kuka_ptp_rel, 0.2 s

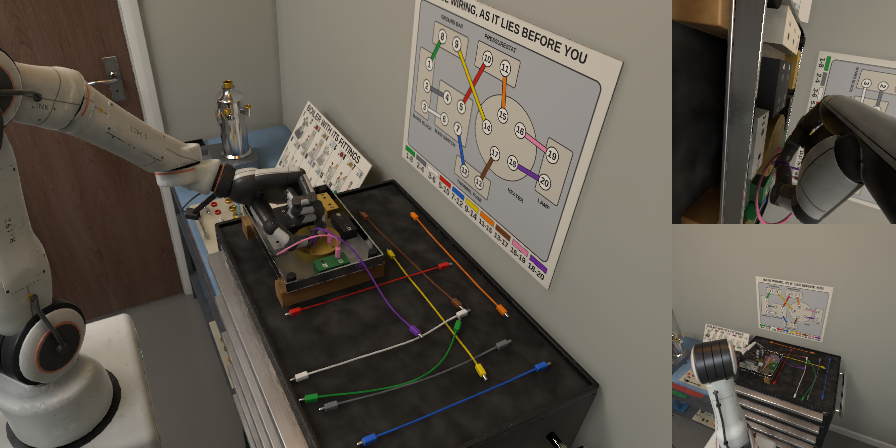R joints -40 2 135 -108 65 43, 543 101 84, 36 -78 -52, 91 42 0, 0, tips 24 53 154, 26 79 157, 9 64 89, -14 61 80, -32 59 72. Torso joints 527. Base. Camera 238 -651 740, 34 72 -60, 91 -42 0

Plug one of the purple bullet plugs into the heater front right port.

PTP_REL {A1 -0.23, A2 0.39, A3 0.37, A4 -0.41, A5 0.19, A6 0.86}
SET_thumb({thumb_x 1.2, thumb_y 6.3, thumb_z -3.2})
SET_index({index_x 1.3, index_y -6.2, index_z -3.9})
